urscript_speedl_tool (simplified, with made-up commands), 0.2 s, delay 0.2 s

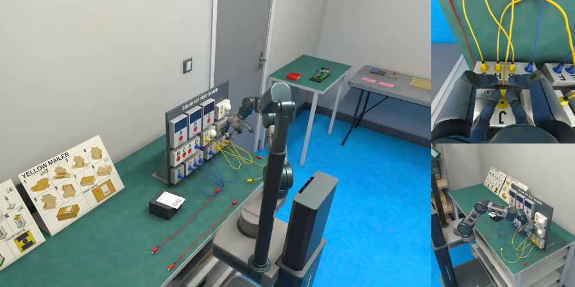R 109 1042 1760, -42 87 27, -90 -35 -26, 28, tips 0 -29 158, 28 0 158, 0 19 159, -18 0 159. Base. Camera 1214, 2 53 85, 100 -4 0

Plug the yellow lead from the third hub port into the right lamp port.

speedl(in_tool([-0.010, 0.009, -0.001, -0.10, -0.09, 0.01]), a=5)
rq_move(234)
set_thumb([0.000, 0.000, 0.000])
set_index([0.000, 0.000, 0.000])
set_middle([0.000, 0.000, 0.000])
set_ring([0.000, 0.000, 0.000])
set_base([0.000, 0.000, 0.00])
